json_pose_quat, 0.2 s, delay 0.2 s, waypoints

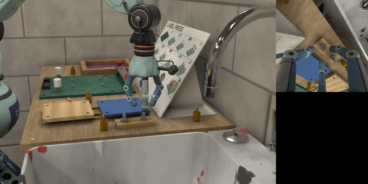R 474 -303 66, 0 1 -100, -94 -35 -1, 45, tips 0 -30 147, 26 15 147, -27 15 146. Base. Camera 266 -1184 391, 20 93 -30, 98 -21 1
{"arm": {"position": [0.474, -0.303, 0.066], "rotation": [0.005, -0.821, 0.570, 0.002], "gripper": 0.045, "thumb": [0.000, -0.030, 0.147], "index": [0.026, 0.015, 0.147], "middle": [-0.027, 0.015, 0.146]}, "base": [0.000, 0.000, 0.000]}

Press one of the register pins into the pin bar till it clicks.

{"arm": {"position": [0.473, -0.307, 0.064], "rotation": [0.002, -0.821, 0.570, -0.001], "gripper": 0.043, "thumb": [0.000, -0.027, 0.147], "index": [0.024, 0.014, 0.147], "middle": [-0.024, 0.014, 0.146]}}
